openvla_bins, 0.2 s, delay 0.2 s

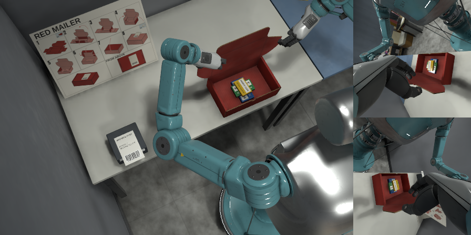R 395 -287 1268, -33 10 94, -57 77 -28, 35, tips 15 22 125, 21 72 125, 4 72 125. L 109 -184 1222, 4 -7 100, -100 -9 4, 35, tips 15 -22 124, 21 -72 125, 4 -72 125. Base. Camera 2122, 0 -34 -94

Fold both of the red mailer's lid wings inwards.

120 122 135 128 128 128 95 128 128 128 128 128 128 128 128 128 127 123 133 128 128 128 94 128 128 128 128 128 128 128 128 128 128 128 128
